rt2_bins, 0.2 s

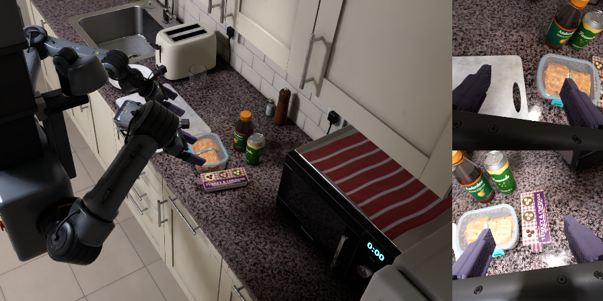R 532 7 189, 75 -17 -64, -25 -97 -4, 94. L 596 257 189, 74 -20 -64, -24 -97 3, 94. Base. Camera -83 -979 1318, 43 58 -69, 84 -55 7

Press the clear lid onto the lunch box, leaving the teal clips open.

1 128 128 128 128 128 128 1 128 128 128 128 128 128 0 128 128 128
